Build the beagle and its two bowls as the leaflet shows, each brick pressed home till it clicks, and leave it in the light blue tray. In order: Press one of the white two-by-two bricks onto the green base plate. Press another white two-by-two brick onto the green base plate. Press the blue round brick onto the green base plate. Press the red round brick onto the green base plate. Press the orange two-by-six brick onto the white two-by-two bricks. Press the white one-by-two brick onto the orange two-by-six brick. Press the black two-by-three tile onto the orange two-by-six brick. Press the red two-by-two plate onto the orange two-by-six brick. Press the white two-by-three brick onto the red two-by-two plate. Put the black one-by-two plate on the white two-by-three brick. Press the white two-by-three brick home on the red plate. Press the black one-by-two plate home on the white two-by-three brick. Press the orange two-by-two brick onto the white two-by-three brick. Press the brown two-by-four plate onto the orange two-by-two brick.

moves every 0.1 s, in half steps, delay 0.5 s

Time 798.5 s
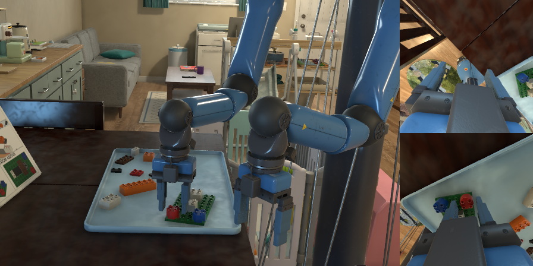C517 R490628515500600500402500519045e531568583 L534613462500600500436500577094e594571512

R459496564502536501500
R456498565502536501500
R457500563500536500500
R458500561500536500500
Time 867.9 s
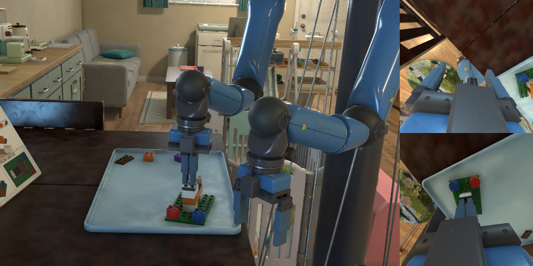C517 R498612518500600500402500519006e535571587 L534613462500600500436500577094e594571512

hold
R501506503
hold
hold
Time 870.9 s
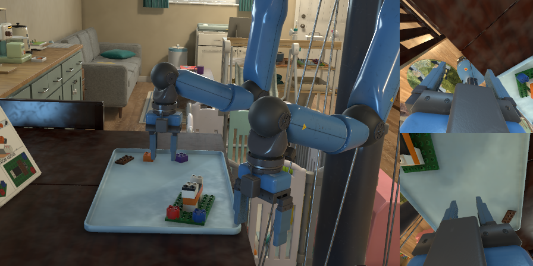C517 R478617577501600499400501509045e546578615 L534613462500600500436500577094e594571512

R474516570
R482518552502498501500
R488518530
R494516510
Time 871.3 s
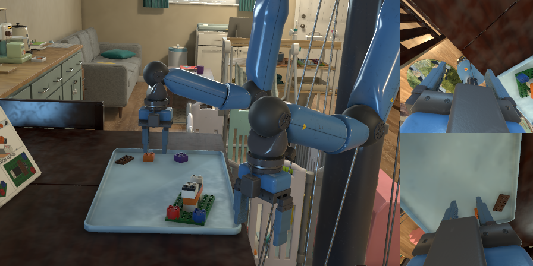C517 R469621601501600499400501505045e546578617 L534613462500600500436500577094e594571512

hold
R500502500
hold
R500500500
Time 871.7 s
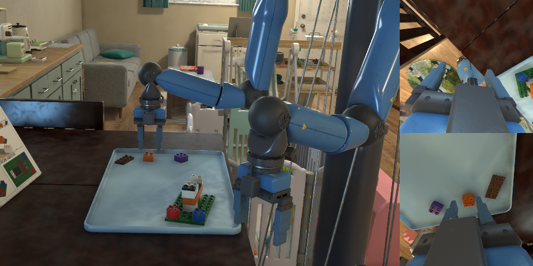C517 R465624613500600499400500504045e544578618 L534613462500600500436500577094e594571512

hold
R500500500
hold
hold
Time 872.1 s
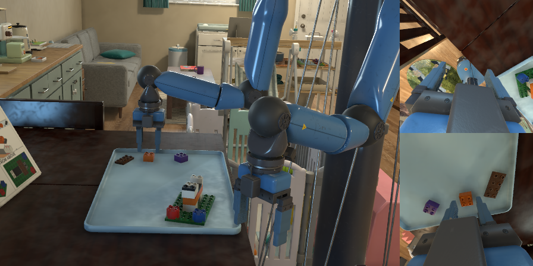C517 R465626613500600500400500504045e544578618 L534613462500600500436500577094e594571512

R500510500
R502518501
R502522501
R500520500
R500514500
R500508500
hold
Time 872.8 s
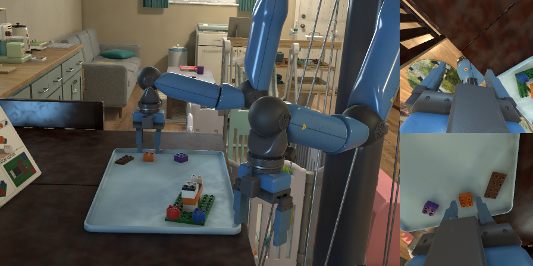C517 R465629613500600500400500504045e544578618 L534613462500600500436500577094e594571512

hold
R500500500500498500473
hold
hold
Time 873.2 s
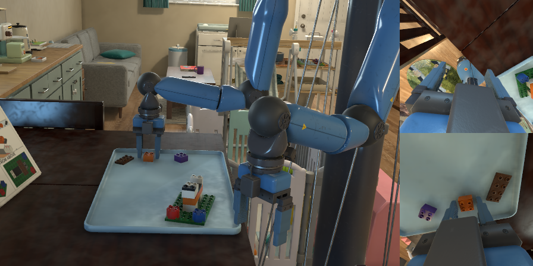C517 R465632613500600500400500504045e545578618 L534613462500600500436500577094e594571512

hold
hold
hold
hold
hold
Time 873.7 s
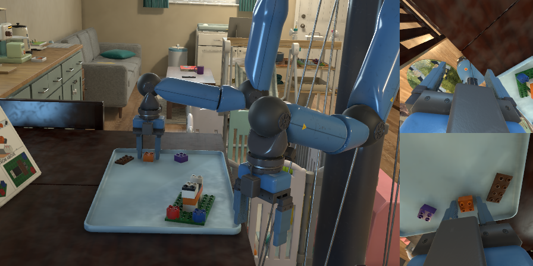C517 R465632613500600500400500503043e545578618 L534613462500600500436500577094e594571512

R505488491500502500500
R511476476
R520474452500502500500
R530476427500504500500
R534476411500504500500
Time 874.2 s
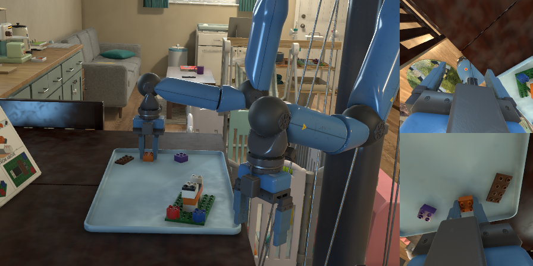C517 R465632613500600500400500503031e545578618 L534613462500600500436500577094e594571512

R537476406498504499500
R537478406498506499500
R537478406
R535476405498504499500
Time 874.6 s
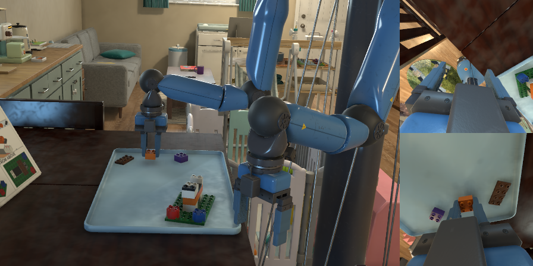C517 R470626600499600501400499506031e547578617 L534613462500600500436500577094e594571512

R535476405498506499500
R535476405498506499500
R538476404
R536476403498504499500
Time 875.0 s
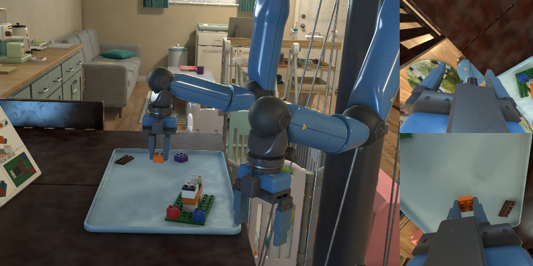C517 R478621580499600501400499509031e548578616 L534613462500600500436500577094e594571512

R537476406498506499500
R537476406498506499500
R535478405
R533480409501504498500
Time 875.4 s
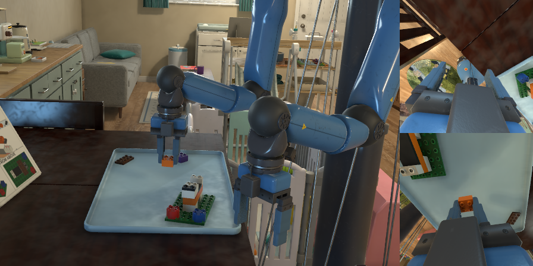C517 R486616559499600501401499512031e544577612 L534613462500600500436500577094e594571512

R531484417500504500500
R526496434498504499500
R520508452
R510514474
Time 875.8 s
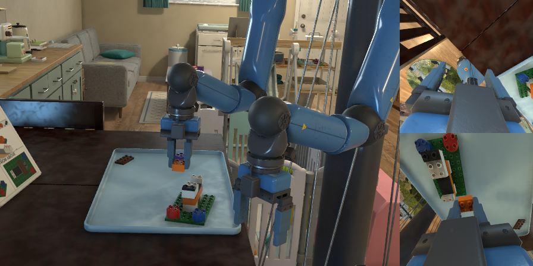C517 R493611541499600500401499516031e540576602 L534613462500600500436500577094e594571512

R502514492
R500510500
hold
hold
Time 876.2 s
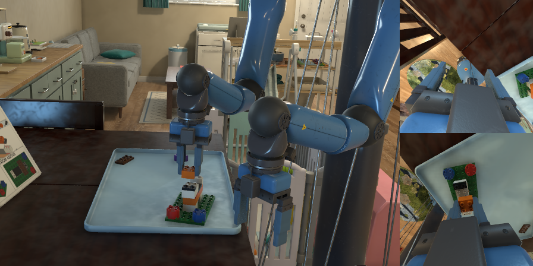C517 R500611525500600501402500518031e537573592 L534613462500600500436500577094e594571512

hold
hold
hold
R500500500500502500500
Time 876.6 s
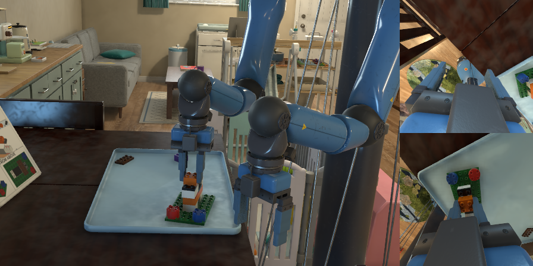C517 R500613525500600500402500518031e538573592 L534613462500600500436500577094e594571512

R500502500
R500504500
R500504500
R500504500
hold
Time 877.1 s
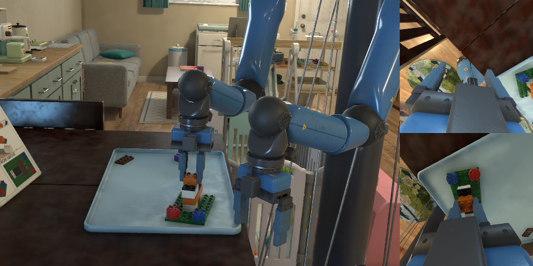C517 R500613525500600500402500519031e538573592 L534613462500600500436500577094e594571512

hold
R502502501
R502498501500498500500
hold
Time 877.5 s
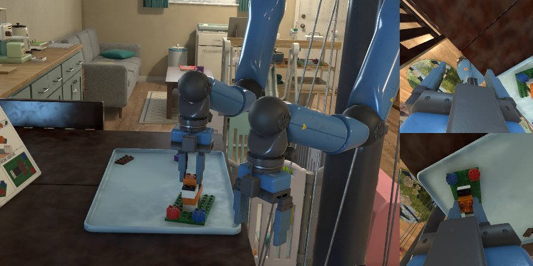C517 R500613524500600500402500519031e538573592 L534613462500600500436500577094e594571512

hold
hold
R500500500
R500504500
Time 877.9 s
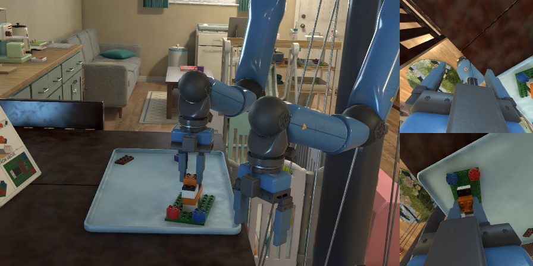C517 R500613525500600500402500519031e538573592 L534613462500600500436500577094e594571512

R500504500
R500504500
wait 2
R500502500
R498498499
hold
R500498500
hold
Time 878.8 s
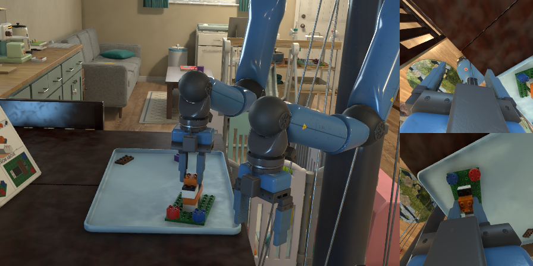C517 R500613525500600500402500518031e538573592 L534613462500600500436500577094e594571512

R502502501
R500504500
R500504500
hold
hold
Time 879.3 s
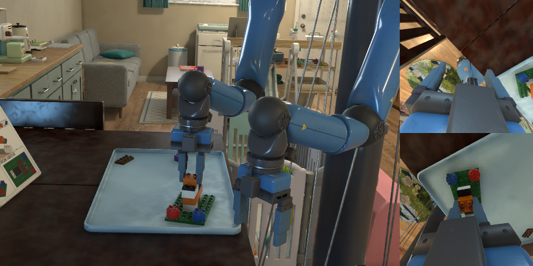C517 R499613524500600500402500518031e538573592 L534613462500600500436500577094e594571512

R500508500
R500514500
R500516500
R500516500
hold
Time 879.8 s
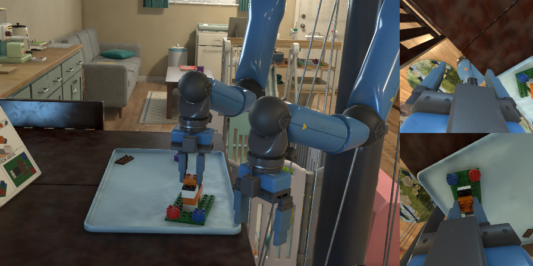C517 R500613524500600500402500519031e538573592 L534613462500600500436500577094e594571512

R500516500
hold
hold
R500508500
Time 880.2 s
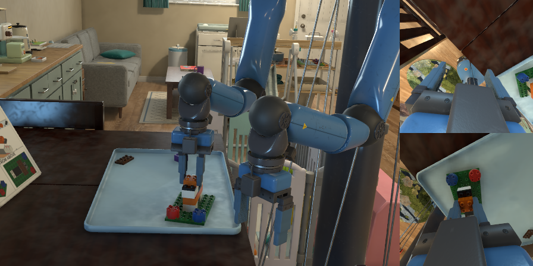C517 R500614524500600500402500519031e538573592 L534613462500600500436500577094e594571512

R500502500500500500514
R500500500
hold
hold
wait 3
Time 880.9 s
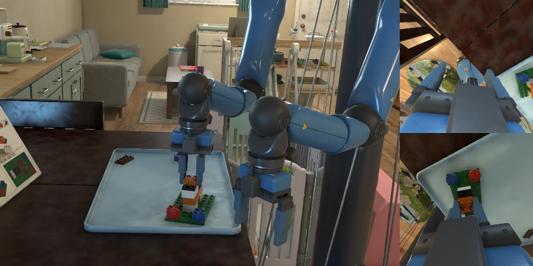C517 R500614524500600500402500519031e538573592 L534613462500600500436500577094e594571512

hold
R500482500
R497466505
R482460527499502502500
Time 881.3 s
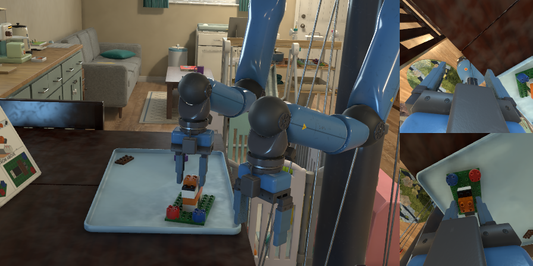C517 R500614524500600500402500519045e538573592 L534613462500600500436500577094e594571512

R466464552495504504497
R455482571496506502500
R450502584499506502500
R448514588503506499500
R448518588504506498500
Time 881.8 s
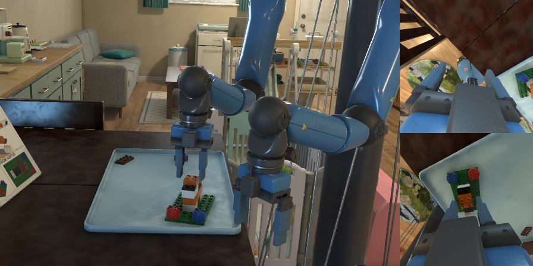C517 R498608527499600499402499519045e537573593 L534613462500600500436500577094e594571512

R447520585505506498500
R447522585505508498500
R450524584503508499500
R449524586502506501500
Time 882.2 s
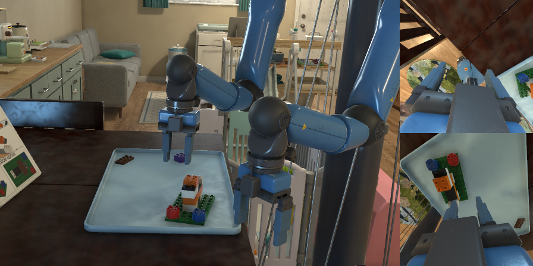C517 R486608546499600498403500524042e538575602 L534613462500600500436500577094e594571512

R446524587502506501500
R447524585500506500500
R448522583500506500500
R447522585502506501500
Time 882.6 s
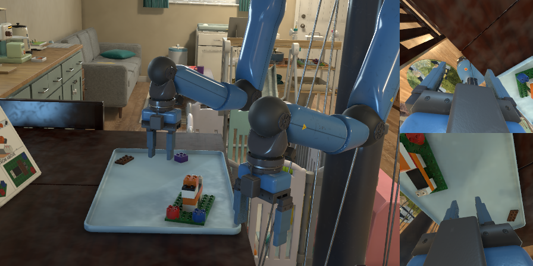C517 R474613565500600500404500529042e538576608 L534613462500600500436500577094e594571512

R445522584501506503500
R448522583502506501500
R450522580502506501500
R454522573502506501500
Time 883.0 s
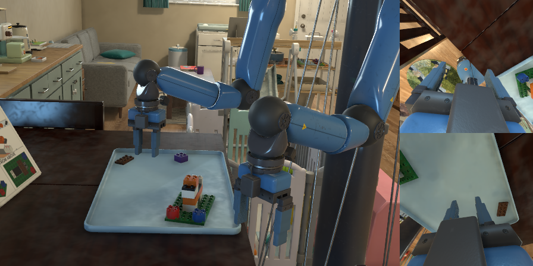C517 R464617582501600499406501533042e536576612 L534613462500600500436500577094e594571512

R462522559502504501500
R472524542502502501500
R485520522501502503500
R496516507
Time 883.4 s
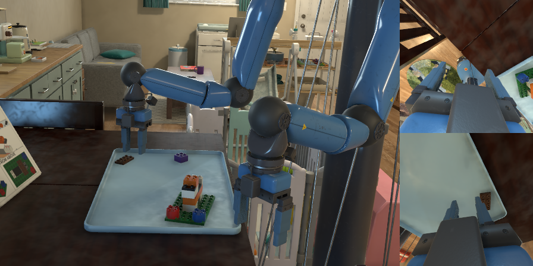C517 R453622600501600499407501537042e531575614 L534613462500600500436500577094e594571512

hold
R500502500
hold
R500500500
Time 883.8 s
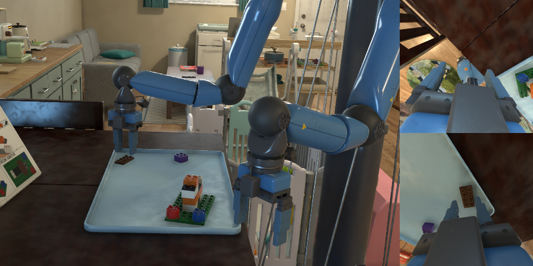C517 R447627609500600500408500540042e526574616 L534613462500600500436500577094e594571512

hold
hold
R502508501
R502516501
R502518501
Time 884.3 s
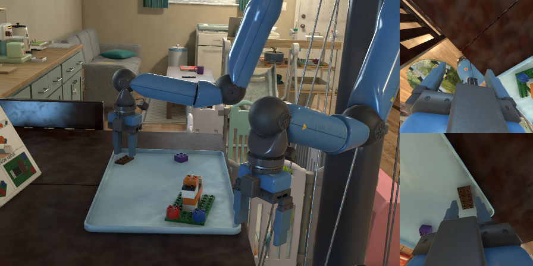C517 R447629610500600500408500540042e527574616 L534613462500600500436500577094e594571512

R500516500
R500512500
R500506500
hold
hold
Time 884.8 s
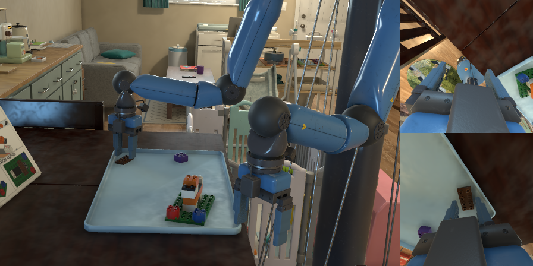C517 R447631610500600500408500540042e527574616 L534613462500600500436500577094e594571512

R500498500501500498491
hold
R500500500500500500500
hold
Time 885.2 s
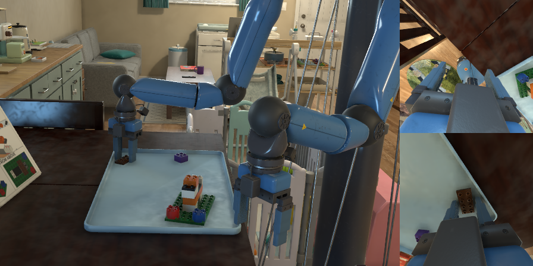C517 R447633610500600500408500540042e527574616 L534613462500600500436500577094e594571512

hold
R500498500500500500486
hold
R500500500
